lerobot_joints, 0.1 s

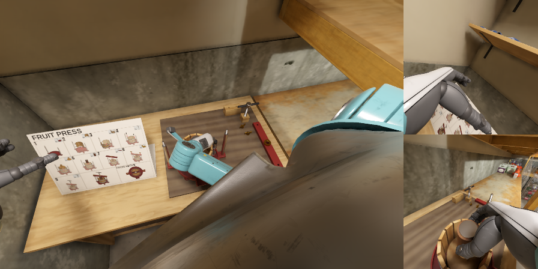R joints -4 7 -23 106 -40 -95 132, 376 -270 204, 53 -6 -85, -21 -98 -7, 62, tips 15 8 124, 21 85 125, 4 85 125. L joints -4 -3 -6 142 10 -63 68, 433 120 490, 55 -77 -32, -81 -59 1, 96, tips 15 12 123, 21 -106 124, 4 -106 125. Torso joints 555. Base. Head -39 55. Camera 71 -46 801, 44 -36 -82, -63 -77 0
{"right_j1.pos": -4.2, "right_j2.pos": 6.7, "right_j3.pos": -22.6, "right_j4.pos": 105.8, "right_j5.pos": -40.2, "right_j6.pos": -95.2, "right_j7.pos": 131.9, "right_grip.pos": 64, "right_thumb_x.pos": 15.2, "right_thumb_y.pos": 8.1, "right_thumb_z.pos": 124.3, "right_index_x.pos": 21.3, "right_index_y.pos": 84.9, "right_index_z.pos": 125.3, "right_middle_x.pos": 3.7, "right_middle_y.pos": 85.0, "right_middle_z.pos": 124.9, "left_j1.pos": -4.2, "left_j2.pos": -3.1, "left_j3.pos": -5.8, "left_j4.pos": 141.8, "left_j5.pos": 9.9, "left_j6.pos": -63.4, "left_j7.pos": 68.2, "left_grip.pos": 100, "left_thumb_x.pos": 15.1, "left_thumb_y.pos": 11.9, "left_thumb_z.pos": 123.1, "left_index_x.pos": 21.2, "left_index_y.pos": -105.6, "left_index_z.pos": 124.3, "left_middle_x.pos": 4.1, "left_middle_y.pos": -106.2, "left_middle_z.pos": 125.3, "t1.pos": 555.1, "forward.pos": 0.0, "left.pos": 0.0, "turn_left.pos": 0.0, "pan.pos": -39.3, "tilt.pos": 55.1}

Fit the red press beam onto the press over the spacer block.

{"right_j1.pos": -6.0, "right_j2.pos": 7.0, "right_j3.pos": -22.8, "right_j4.pos": 111.1, "right_j5.pos": -40.9, "right_j6.pos": -98.0, "right_j7.pos": 129.8, "right_grip.pos": 65, "right_thumb_x.pos": 15.3, "right_thumb_y.pos": 8.0, "right_thumb_z.pos": 124.3, "right_index_x.pos": 21.2, "right_index_y.pos": 85.2, "right_index_z.pos": 125.3, "right_middle_x.pos": 3.7, "right_middle_y.pos": 85.2, "right_middle_z.pos": 124.9, "left_j1.pos": -4.2, "left_j2.pos": -3.1, "left_j3.pos": -5.8, "left_j4.pos": 141.8, "left_j5.pos": 9.9, "left_j6.pos": -63.4, "left_j7.pos": 68.2, "left_grip.pos": 100, "left_thumb_x.pos": 15.1, "left_thumb_y.pos": 11.9, "left_thumb_z.pos": 123.1, "left_index_x.pos": 21.2, "left_index_y.pos": -105.6, "left_index_z.pos": 124.3, "left_middle_x.pos": 4.1, "left_middle_y.pos": -106.1, "left_middle_z.pos": 125.3, "t1.pos": 555.1, "forward.pos": -0.2, "left.pos": -0.1, "turn_left.pos": 0.0, "pan.pos": -39.2, "tilt.pos": 55.0}
